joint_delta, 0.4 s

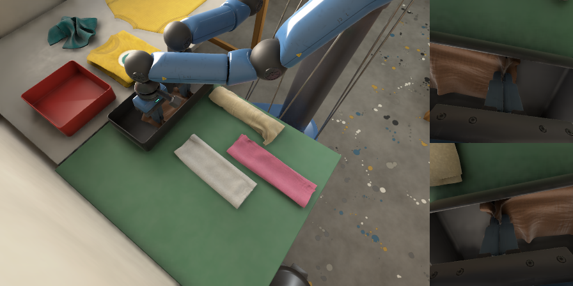R joints -24 8 97 0 -104 86, 451 -54 827, 1 1 -100, 88 47 1, 5. L joints -23 30 64 0 -94 -39, 573 11 828, 0 0 -100, 88 47 0, 5. Torso joints 695. Base. Camera 600 497 1503, -21 -42 -88, -91 42 1

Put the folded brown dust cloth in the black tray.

R500500494500506500501 L500501491500508499500 B500500500
